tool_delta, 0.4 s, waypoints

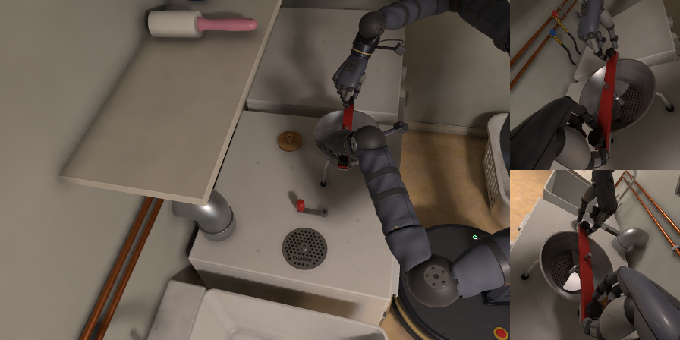R 179 898 874, 1 100 1, -66 1 -75, 18, tips 14 23 124, 15 69 124, 7 45 63, -10 43 56, -22 41 51. L 132 899 656, -1 100 0, 38 0 -93, 20, tips 15 -22 124, 15 -71 125, 6 -42 69, -10 -42 60, -22 -40 54. Base. Camera 1915, -11 81 58, 99 13 0

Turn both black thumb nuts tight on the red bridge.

R501500501500500414502t501498500i500503501m500499510r500498507l501498506 L501500500500500435501t500500499i500499499m500500505r500502506l500500503 B500500500
